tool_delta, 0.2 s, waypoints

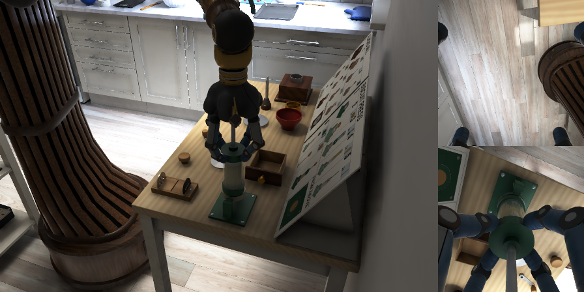R 21 503 705, 0 100 0, -71 0 70, 52, tips 0 -35 178, 36 -1 178, 0 36 178, -35 0 178. L 36 434 1638, 0 100 0, 29 0 -96, 195, tips 0 110 179, 110 0 179, 0 -110 179, -110 0 179. Base. Camera 1576, -2 57 82, 100 3 0

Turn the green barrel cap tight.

R500500499500499547484t500525487i463501478m499463478r535500480 L500500500 B500500500
